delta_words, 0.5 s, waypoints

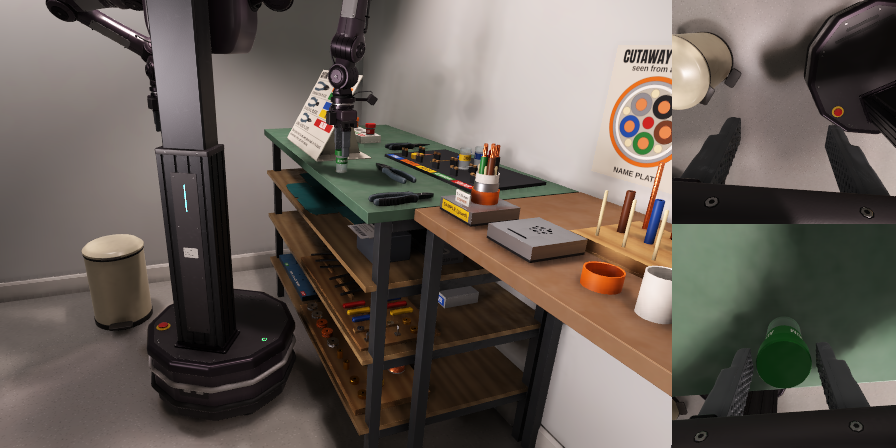R 22 273 1342, 0 100 0, 33 0 -94, 49. L -631 284 1730, 0 100 0, 76 0 -65, 66. Base. Camera 1187, 1 35 94, 100 -2 0

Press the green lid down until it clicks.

R up 9 away 1 tipaway 0 close 1 L right 1 up 1 B500500500
